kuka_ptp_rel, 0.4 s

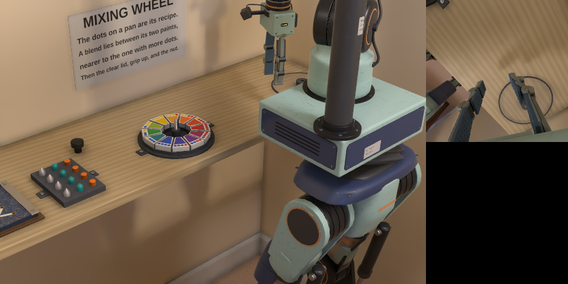R joints 67 42 48 123 -52 38 -49, 389 -182 89, 1 0 -100, 92 -40 1, 56. Torso joints 421. Base. Camera -773 1053 861, 65 -57 -51, -66 -75 1

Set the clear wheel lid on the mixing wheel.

PTP_REL {A1 6.92, A2 8.96, A3 -0.67, A4 -14.17, A5 -0.53, A6 6.61, A7 -16.80}
